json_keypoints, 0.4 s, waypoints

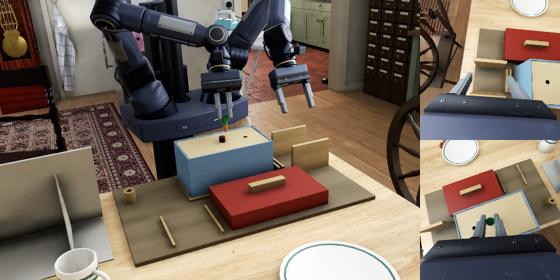R 550 -113 973, 49 -21 -85, -39 -92 0, 18. L 571 126 951, 52 -7 -85, -14 -99 -1, 80. Camera 1518 -647 1364, -83 41 -39, 47 88 -7
{"right": {"points": [491.8, -88.0, 1074.5, 557.6, -95.7, 972.7, 542.9, -130.3, 972.7]}, "left": {"points": [507.7, 133.8, 1053.2, 563.6, 76.1, 951.0, 577.5, 175.2, 951.7]}}

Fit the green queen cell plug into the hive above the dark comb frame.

{"right": {"points": [500.5, -30.3, 1059.7, 564.6, -42.3, 958.0, 553.7, -67.9, 958.0]}, "left": {"points": [507.8, 134.3, 1053.1, 563.7, 76.5, 950.9, 577.6, 175.6, 951.5]}}
